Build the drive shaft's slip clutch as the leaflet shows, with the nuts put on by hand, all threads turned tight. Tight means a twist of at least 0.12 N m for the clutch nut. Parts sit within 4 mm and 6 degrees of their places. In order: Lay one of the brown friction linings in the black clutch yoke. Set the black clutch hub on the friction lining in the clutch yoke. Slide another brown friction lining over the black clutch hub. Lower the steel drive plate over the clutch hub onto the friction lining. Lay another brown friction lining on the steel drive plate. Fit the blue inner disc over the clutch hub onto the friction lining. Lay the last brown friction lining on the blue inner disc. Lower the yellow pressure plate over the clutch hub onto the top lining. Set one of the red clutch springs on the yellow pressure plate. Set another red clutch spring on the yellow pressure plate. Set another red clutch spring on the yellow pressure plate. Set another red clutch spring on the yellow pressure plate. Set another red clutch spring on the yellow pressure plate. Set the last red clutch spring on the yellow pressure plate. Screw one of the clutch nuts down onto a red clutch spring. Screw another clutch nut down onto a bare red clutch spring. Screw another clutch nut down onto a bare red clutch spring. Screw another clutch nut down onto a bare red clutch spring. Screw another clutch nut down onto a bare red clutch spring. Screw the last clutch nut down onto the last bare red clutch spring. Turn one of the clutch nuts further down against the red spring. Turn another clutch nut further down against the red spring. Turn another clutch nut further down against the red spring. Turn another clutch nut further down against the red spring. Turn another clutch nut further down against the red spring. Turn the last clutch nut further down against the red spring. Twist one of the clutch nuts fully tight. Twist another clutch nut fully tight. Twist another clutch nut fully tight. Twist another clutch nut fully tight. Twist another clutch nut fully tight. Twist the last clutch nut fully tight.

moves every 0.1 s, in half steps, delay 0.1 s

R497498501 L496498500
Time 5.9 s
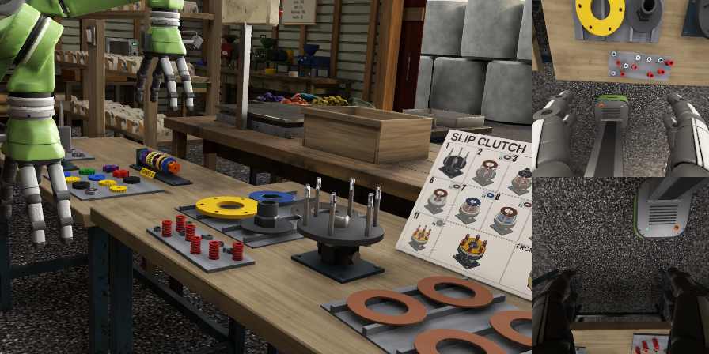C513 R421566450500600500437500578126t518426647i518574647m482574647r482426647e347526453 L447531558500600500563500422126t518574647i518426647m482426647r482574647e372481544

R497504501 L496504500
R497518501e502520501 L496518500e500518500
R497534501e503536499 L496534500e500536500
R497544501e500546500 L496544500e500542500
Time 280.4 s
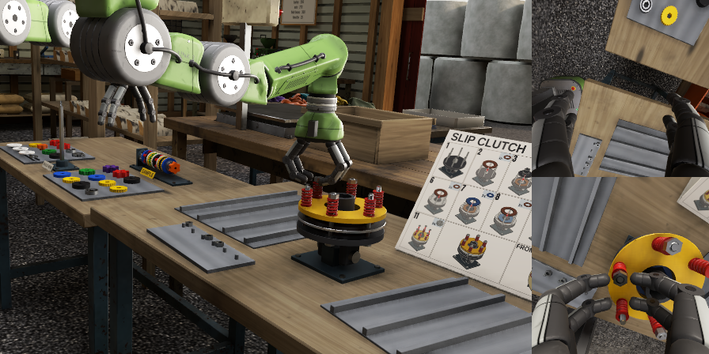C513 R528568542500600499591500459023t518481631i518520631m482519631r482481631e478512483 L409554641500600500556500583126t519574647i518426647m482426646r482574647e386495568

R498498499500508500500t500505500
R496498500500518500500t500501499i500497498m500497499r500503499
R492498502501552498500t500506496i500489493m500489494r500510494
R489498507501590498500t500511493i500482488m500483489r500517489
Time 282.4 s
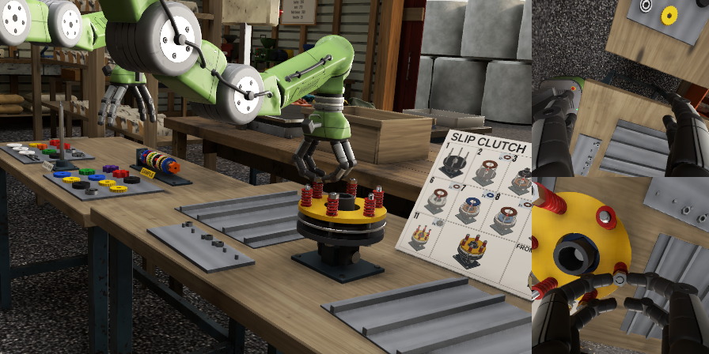C513 R533568549500600500429500571015t519484631i518515631m482512630r482487630e484520491 L409554641500600500556500583126t519574647i518426647m482426646r482574647e386495568

R505500482500612500500
R504498481500612500500
R500498479500610500500t500502499i500497499m500499500r500501500
R497498480499610497500
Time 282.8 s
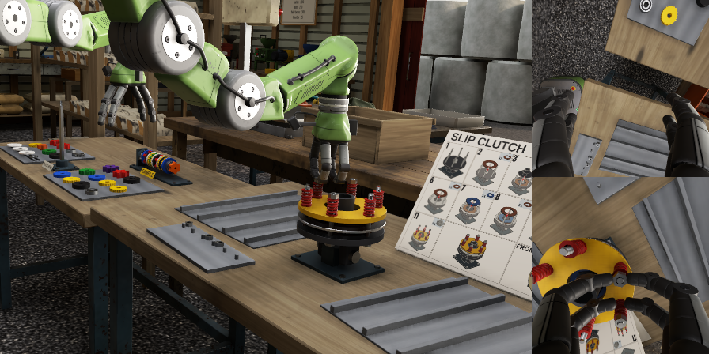C513 R534568546499600500505500600015t519485631i518515631m482513630r482487630e484522489 L409554641500600500556500583126t519574647i518426647m482426646r482574647e386495568

R494500483499610497500
R491500483500610500500
R488498484500612500500
R486498488500604500500
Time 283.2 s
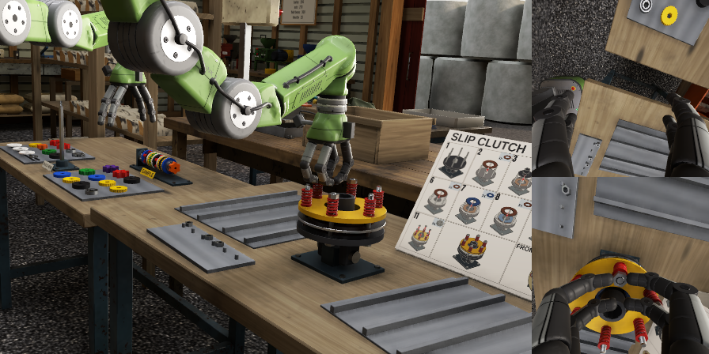C513 R533568542500600499577500564014t519485631i518515631m482512630r482487630e483526487 L409554641500600500556500583126t519574647i518426647m482426646r482574647e386495568

R491500492500564500500i501498499
R496500495500522500500i501498499m500501500
R498498496i501498499r500499500
R499498497500500500500i501498499
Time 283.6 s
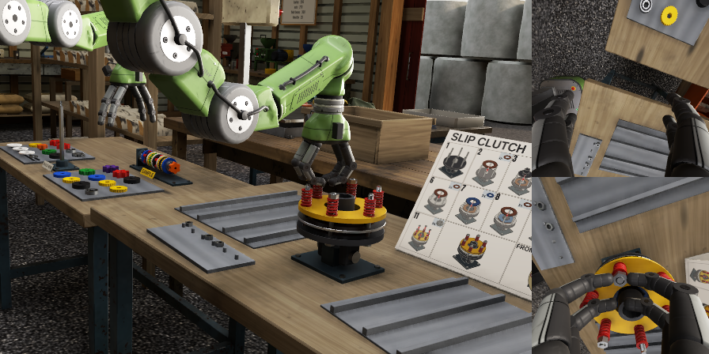C513 R532568542500600499592500539015t519485631i518516631m482512630r482487630e482527486 L409554642500600500556500583126t519574647i518426647m482426646r482574647e386495568

Rt500501499
R499498497500494500500t500501500i500499500r500501500
R501498498500480500500t500499500i500501500r500501500
R506498501500444500500m500501500r500499500
R510498506500408500500t500497500i500502500m500502500r500497500
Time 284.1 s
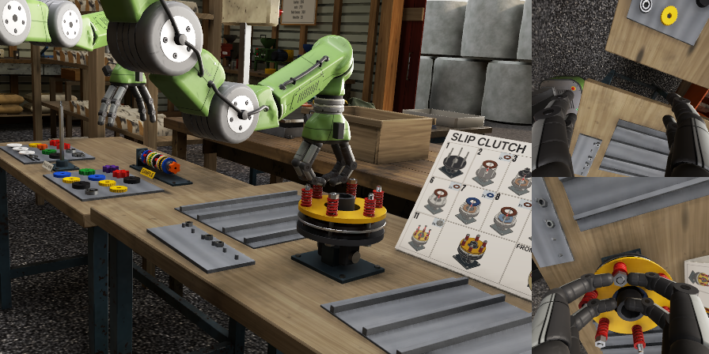C513 R532568542500600499587500550016t519484631i518516631m482513630r482487630e482526487 L409554641500600500556500583126t519574647i518426647m482426646r482574647e386495568

R510500510502392501500t500497500i500503500m500503500r500496500
R506498513502390501500t500496500i500504500m500504500r500496500
R504498514500390500500r500497500
R501496514500390500500t500499500i500501500m500504500r500497500
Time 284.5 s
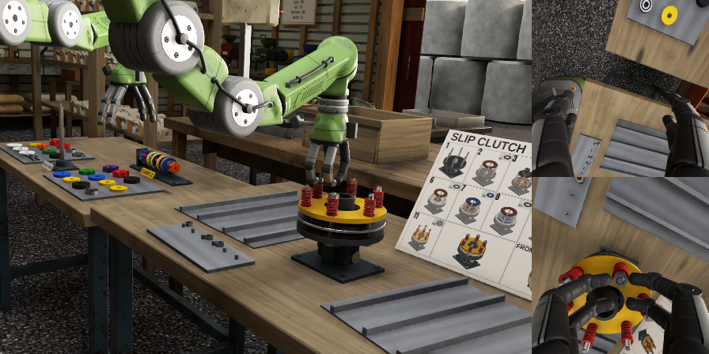C513 R534568545500600500525500597023t519481631i518520631m482516630r482483630e484523489 L409554641500600500556500583126t519574647i518426647m482426646r482574647e386495568

R497496514500390500500
R494498515500390500500
R491500511500390500500
R488498509502390501500r500499501
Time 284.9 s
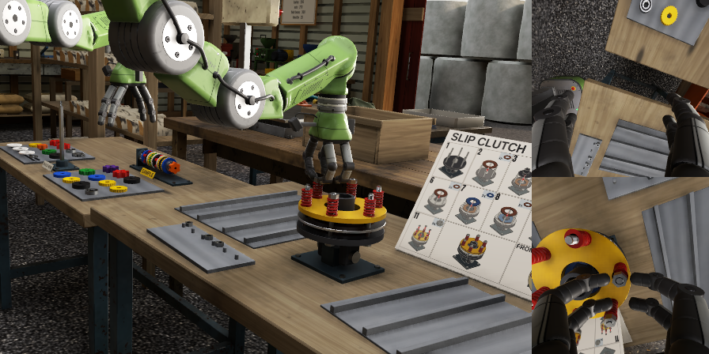C513 R534568548500600499446501584024t519480631i518520631m482519630r482481630e484520491 L409554641500600500556500583126t519574647i518426647m482426646r482574647e386495568

R484498507502388501500
R484498504500390500500
R483498502500390500500m500501501
R482498499500390500500
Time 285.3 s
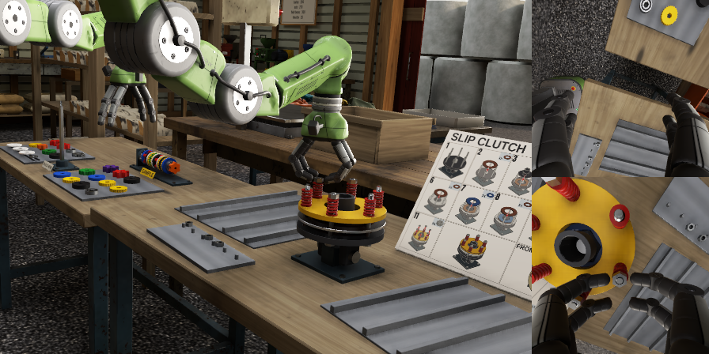C513 R531568550500600500401500517024t519480631i518520631m482519630r482480631e482519491 L409554641500600500556500583126t519574647i518426647m482426646r482574647e386495568

R482498495500390500500
R483498490500388500500
R486498488500388500500
R487500486500390500500
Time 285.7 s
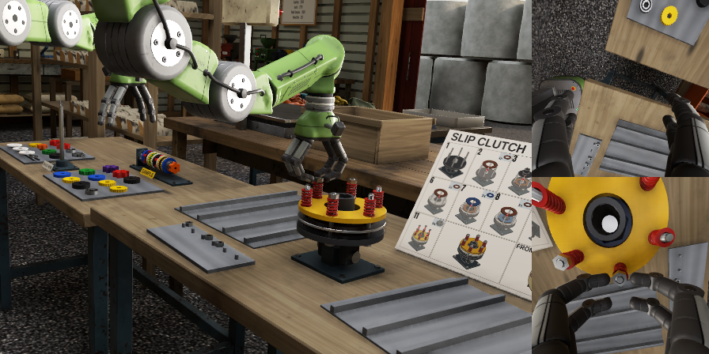C513 R527568549500600500421500438024t519480631i518520631m482520631r482480631e480518489 L409554642500600500556500583126t519574647i518426647m482426646r482574647e386495568

R491498483499390502500
R493498480499390502500
R497498480500390500500
R499500481500388500500
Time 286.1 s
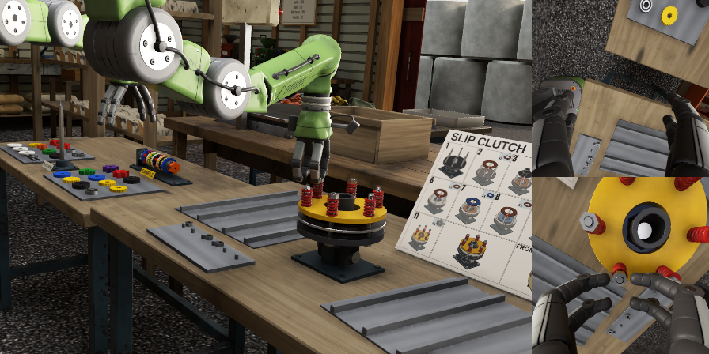C513 R525568546500600499492499400024t519480631i518520631m482520631r482480631e478517486 L409554641500600500556500583126t519574647i518426647m482426646r482574647e386495568

R504500481500388500500
R507498483500390500500
R511498485499390502500
R511500488499398502500
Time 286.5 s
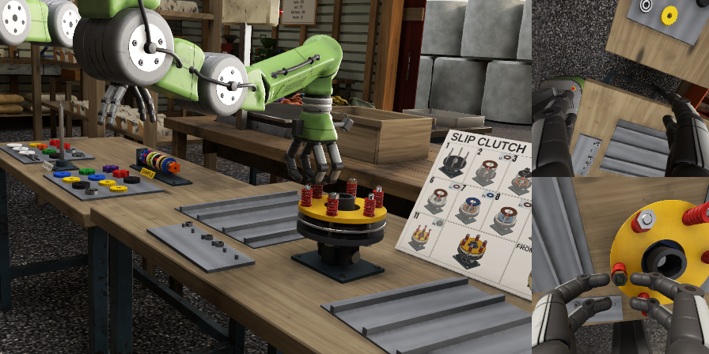C513 R527568543500600500568499427024t519480631i518520631m482520631r482480631e477514484 L409554641500600500556500583126t519574647i518426647m482426646r482574647e386495568

R507498492500436500500
R503498495500476500500
R499498497
hold
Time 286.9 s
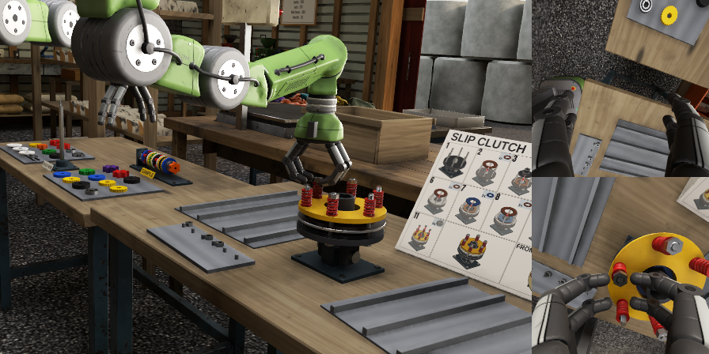C513 R528568542500600499591500460024t519480631i518520631m482520631r482480631e478513483 L409554641500600500556500583126t519574647i518426647m482426646r482574647e386495568

hold
Re500490500
hold
hold
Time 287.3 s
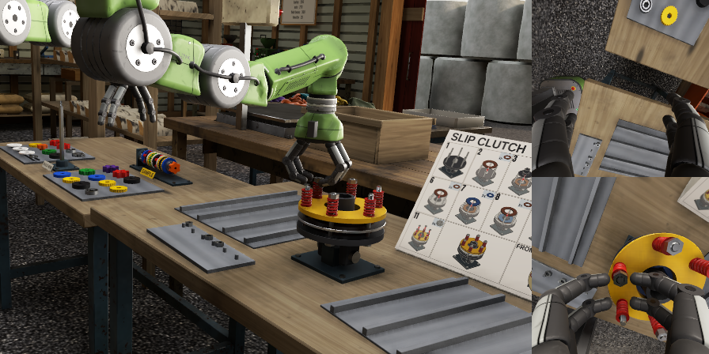C513 R528568542500600499591500459024t519480631i518520631m482520631r482480631e478512483 L409554641500600500556500583126t519574647i518426647m482426646r482574647e386495568

R499500497500502500500t500505500i500494500m500495500r500505500
R499500497500504500500
R498498499500508500500t500505500m500495500r500505500
R497498498500518500500t500501499i500496498m500496498r500504498
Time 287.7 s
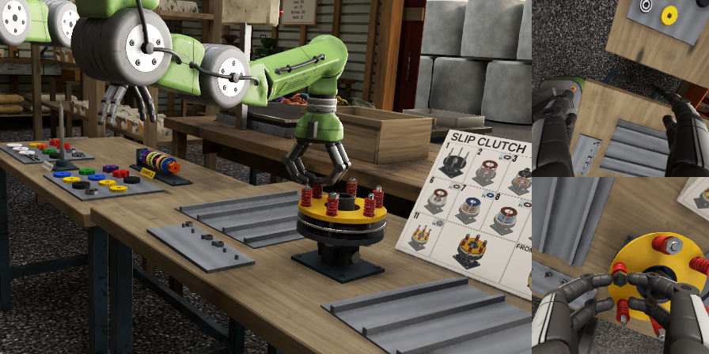C513 R528568542500600499590500456015t519485631i518516631m482516631r482485631e478512483 L409554641500600500556500583126t519574647i518426647m482426646r482574647e386495568

R492498502501552498500t500505496i500489493m500490494r500510494
R487498506501590498500t500510493i500482488m500484489r500516489
R487498511502608501500i500484490m500487492r500513492
R490496513500610500500t500509496i500485493m500493498r500507498
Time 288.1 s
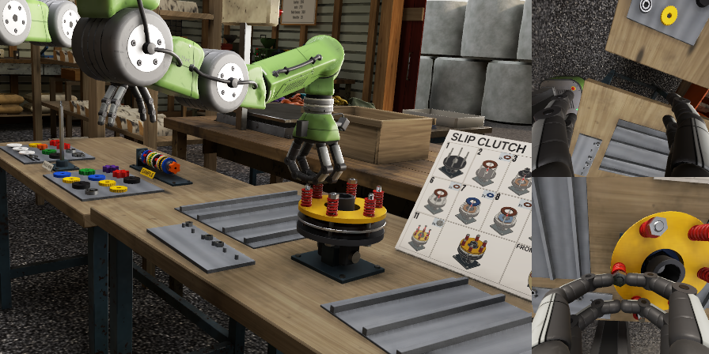C513 R526568543500600500552500414011t519486629i518513629m482507625r482494625e477515484 L409554641500600500556500583126t519574647i518426647m482426646r482574647e386495568

R494496515501610498500t500507497i500489495m500496500r500504500
R497496517501612498500t500505498i500492497m500499501r500501501
R501496514500612500500t500503498i500493497m500501501r500499501
R505498515500612500500t500503499i500495498m500503502r500497502
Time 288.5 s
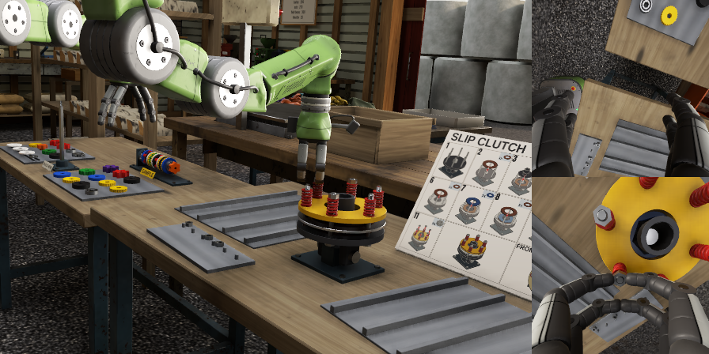C513 R526568547500600500471499404012t519485630i518514631m482507627r482493627e478517487 L409553641500600500556500583126t519574647i518426647m482426646r482574647e386495568

R509498512501610498500t500502499i500496498m500503502r500497502
R510498510501610498500i500497498m500503501r500496501
R512498507500610500500t500501499m500503501r500497501
R514498503500610500500i500497499m500503501r500497501
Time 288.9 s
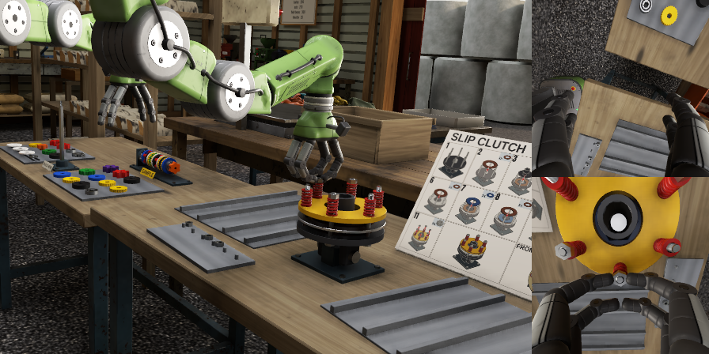C513 R528568550500600500410500456014t519485631i518515631m482510629r482490629e481518490 L409554641500600500556500583126t519574647i518426647m482426646r482574647e386495568

R516498500500610500500i500498499
R515498497500612500500
R516498493500612500500
R515498490501610498500
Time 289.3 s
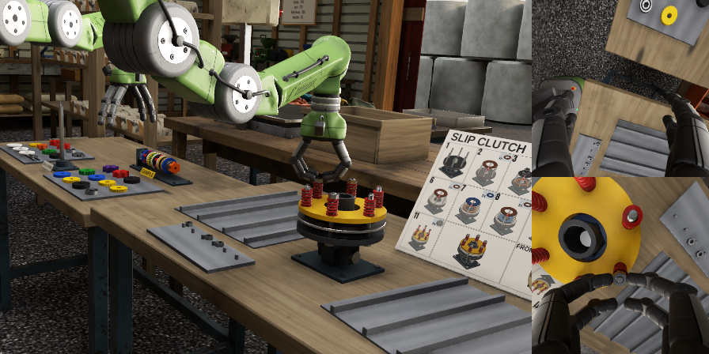C513 R532568550499600500407500537014t519485631i518515631m482512630r482488630e483519491 L409554642500600500556500583126t519574647i518426647m482426646r482574647e386495568

R512498486499610497500m500501500
R509498484500612500500t500501500
R505498482500612500500
R504500481500610500500i500498499r500499500
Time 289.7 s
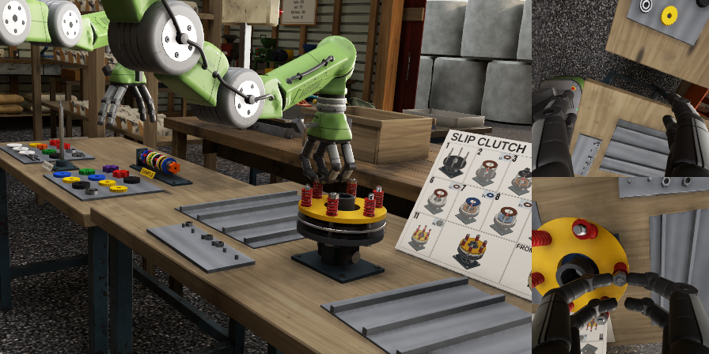C513 R534568547500600500465500594015t519484631i518515631m482513630r482488630e484521490 L409554641500600500556500583126t519574647i518426647m482426646r482574647e386495568

R500500479500610500500
R497498480500612500500
R492498482500610500500t500502499i500497499m500499500r500501500
R489498482500610500500i500496499
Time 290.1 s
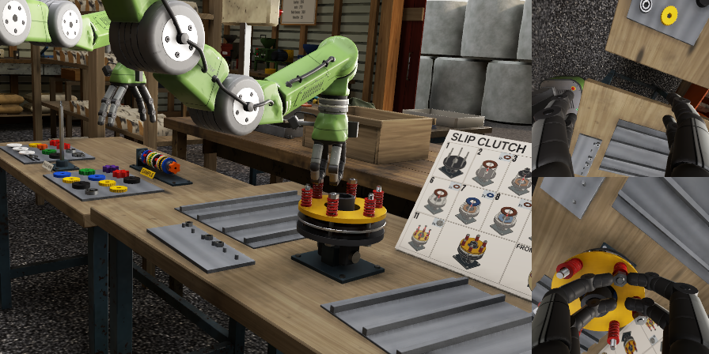C513 R534568544500600500546500589015t519485631i518515631m482513630r482487630e484524488 L409554641500600500556500583126t519574647i518426647m482426646r482574647e386495568

R487500486500610500500m500498500
R486498488500604500500i500496498m500499500
R491498492500566500500
Rm500501500
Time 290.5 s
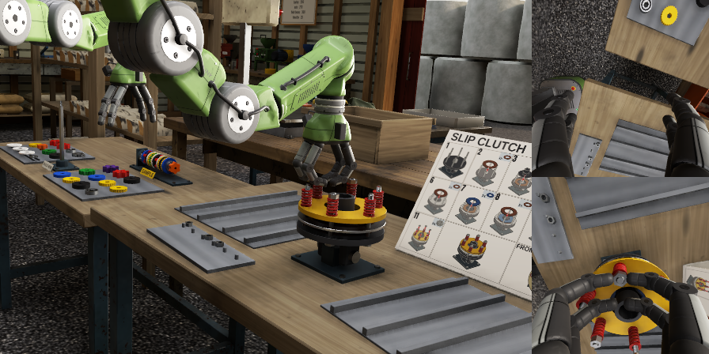C513 R532568542500600500592500539014t519485631i518515631m482512630r482488630e482527486 L409554641500600500556500583126t519574647i518426647m482426646r482574647e386495568

Ri500497499r500499500
Rt500501499
Ri500498499 L497498498
Rt500501500i500499500r500501500 L481498501503496499500
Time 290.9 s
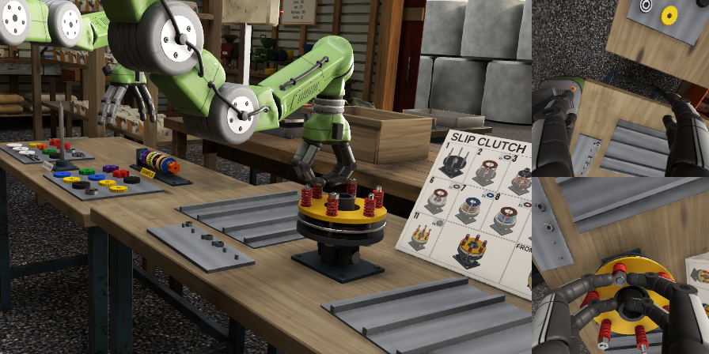C513 R532568542500600500592500539014t519485631i518515631m482512630r482487630e482527486 L409554642500600500556500583126t519574647i518426647m482426646r482574647e386495568

R499498497500498500500t500499500i500501500r500501500 L460498505503492499500
R499498497500496500500m500501500r500499500 L441498510500488500500
R499496497500488500500t500498500i500502500m500502500r500497500 L431496516500486500500
R503492502500464500500t500497500i500503500m500503500r500496500 L438498513500488500500
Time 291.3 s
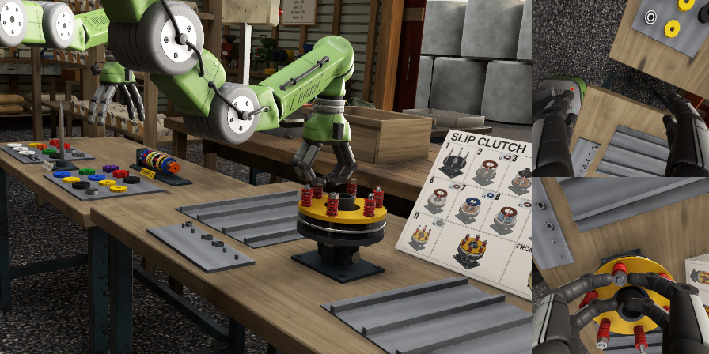C513 R532568542500600500590501543017t519483631i518516632m482513630r482487630e482527486 L398553644500600500549499587126t519574647i518426647m482426646r482574647e380496568

R505484503500444500500t500494500i500506499m500507500r500493500 L454498508500492500500
R501464503500452500500t500496499i500505499m500507500r500493500 L477498503
R492448502500468500500t500498500m500506501r500494501 L494496499
R474458508500452500500i500501500
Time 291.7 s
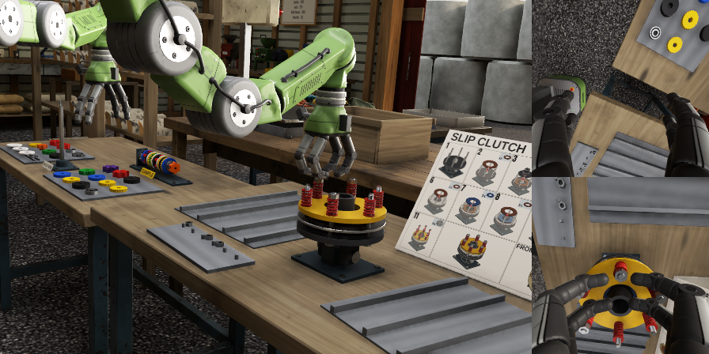C513 R532561543500600500572500570027t519478630i518522631m482520630r482480630e483523488 L392553646501600500546500589126t519574647i518426647m482426646r482574647e377495569

R456482516500426500500
R448496519500414500500
R447500520500410500500
R447502520499410502500
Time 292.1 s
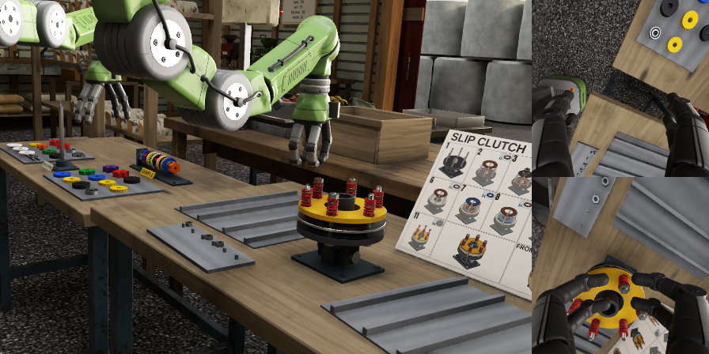C513 R522559547500600500519500598027t519478631i518522631m482521631r482479631e478522488 L392553646500600500546500589126t519574647i518426647m482426646r482574647e377495569

R449504521499410502500 L499498497
R449508521500410500500
R448514519502410501500
R448522519501410503500
